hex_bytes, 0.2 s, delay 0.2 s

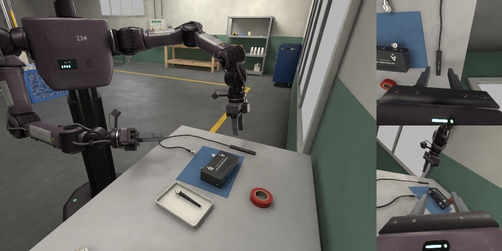R -96 335 590, 99 1 11, 9 -62 -78, 60. L 209 367 711, 15 98 -10, 55 0 84, 44. Camera 457, 1 44 90, 100 -1 0

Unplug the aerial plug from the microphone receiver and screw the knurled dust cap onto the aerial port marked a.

8008008008008008007468008008008008008009A1
